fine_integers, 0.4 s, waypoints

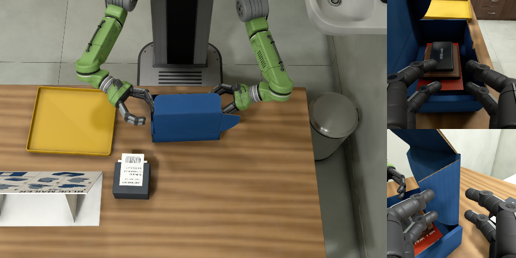R 567 -128 985, 58 79 -17, 81 -59 1, 43, tips 18 -31 146, 18 28 147, -18 28 147, -18 -30 147. L 493 103 913, 1 -88 -47, -100 0 -1, 40, tips 18 28 146, 18 -28 147, -18 -22 146, -18 29 146. Base. Camera 1232 -40 2399, -40 4 -92, 2 100 4
56709,-12753,98544,-18158,-9316,-15416,4291,1839,-3133,14596,1842,2758,14651,-1842,2755,14677,-1842,-2990,14718,49257,10305,91292,15603,-15670,9441,3954,1844,2769,14646,1842,-2785,14654,-1842,-2249,14629,-1842,2906,14606,0,0,0

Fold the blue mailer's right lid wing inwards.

56674,-14753,98544,-18017,-9402,-15396,3455,1839,-2217,14714,1842,2734,14668,-1842,2690,14648,-1842,-2902,14706,48775,10194,90349,15498,-15687,9477,3948,1845,2764,14693,1842,-2776,14649,-1842,-2053,14602,-1842,3457,14692,-3,3,2
